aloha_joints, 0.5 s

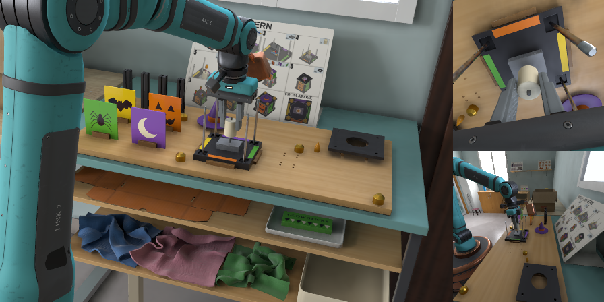R joints 9 6 104 1 64 -10, 713 -101 101, 10 0 -99, 0 100 0, 28. Camera -422 -457 607, 86 27 -44, 33 -94 7
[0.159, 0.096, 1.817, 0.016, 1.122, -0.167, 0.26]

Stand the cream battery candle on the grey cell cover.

[0.158, 0.105, 1.840, 0.016, 1.090, -0.167, 0.00]
